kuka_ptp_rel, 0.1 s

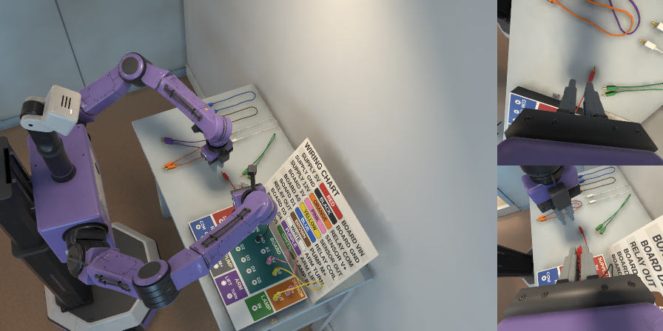R joints 141 42 40 88 11 -77 126, 540 -148 179, 0 71 -70, 100 1 1, 10. L joints 120 12 72 80 -27 -103 25, 507 -2 107, 0 0 -100, 93 36 0, 18. Torso joints 555. Base. Camera 256 -811 1454, 22 49 -84, 95 -32 6

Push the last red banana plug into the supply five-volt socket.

R: GRIP(0.4)
L: PTP_REL {A1 -0.53, A2 -0.31, A3 -0.38, A4 -0.81, A5 -0.39, A6 0.43, A7 -0.78}
